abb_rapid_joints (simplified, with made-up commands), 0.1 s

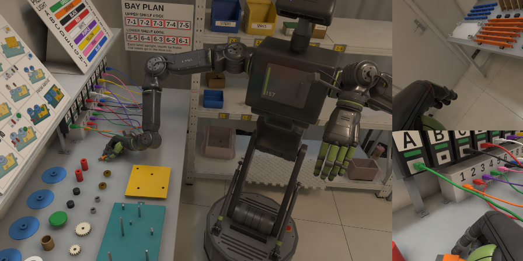R joints 63 67 -108 90 -158 85 13, 426 -593 13, 58 -45 -68, -55 -83 8, 1, tips 17 35 125, 16 59 126, 6 43 73, -10 41 65, -21 39 59. L joints 103 49 -70 116 76 -98 63, 460 178 372, 0 0 -100, -100 0 0, 96, tips 15 12 123, 21 -106 124, 4 -106 125, -13 -107 122, -28 -104 102. Torso joints 457. Base. Camera 1153 124 889, -73 -32 -60, -44 90 6
T_ROB_R: MoveAbsJ [63.1,66.8,-107.7,89.8,-158.4,84.6,13.1], v10, fine, tool0;
T_ROB_R: g_MoveTo 1.4;
T_ROB_R: Set_thumb [17.4,34.8,124.8];
T_ROB_R: Set_index [15.6,59.1,125.6];
T_ROB_R: Set_middle [6.4,43.3,73.3];
T_ROB_R: Set_ring [-9.9,40.5,65.3];
T_ROB_R: Set_little [-21.1,39.1,58.8];
T_ROB_L: MoveAbsJ [102.8,48.6,-70.3,115.6,76.2,-97.7,63.4], v10, fine, tool0;
T_ROB_L: g_MoveTo 96.0;
T_ROB_L: Set_thumb [15.1,12.0,123.1];
T_ROB_L: Set_index [21.1,-105.6,124.2];
T_ROB_L: Set_middle [4.0,-106.2,125.3];
T_ROB_L: Set_ring [-12.5,-106.9,121.5];
T_ROB_L: Set_little [-28.1,-104.4,102.2];
Set_torso [457.1];
Set_base [0.0,0.0,0.0];

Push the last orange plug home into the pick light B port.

T_ROB_R: MoveAbsJ [63.2,67.1,-107.7,90.3,-158.3,84.9,13.0], v20, fine, tool0;
T_ROB_R: g_MoveTo 0.5;
T_ROB_R: Set_thumb [18.4,63.8,111.8];
T_ROB_R: Set_index [20.6,31.1,112.6];
T_ROB_R: Set_middle [6.4,43.2,70.7];
T_ROB_R: Set_ring [-9.9,40.5,62.7];
T_ROB_R: Set_little [-20.1,39.1,55.8];
